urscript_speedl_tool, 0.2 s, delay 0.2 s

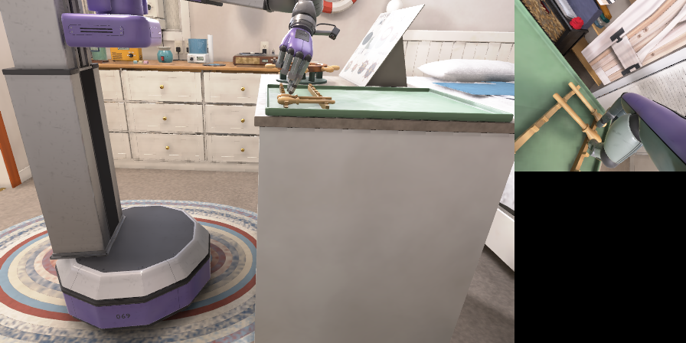R 85 110 786, -27 96 1, -3 0 -100, 9, tips 15 28 121, 15 67 123, 6 36 87, -9 32 78, -18 32 70. Base. Camera 1020, 1 39 92, 100 -2 0

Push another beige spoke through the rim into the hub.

speedl(in_tool([0.004, 0.003, 0.016, -0.02, 0.02, -0.02]), a=5)
rq_move(232)
set_thumb([0.000, 0.000, 0.000])
set_index([0.000, 0.000, 0.000])
set_middle([0.000, 0.000, 0.000])
set_ring([0.000, 0.000, 0.000])
set_little([0.000, 0.000, 0.000])
set_base([0.000, 0.000, 0.00])
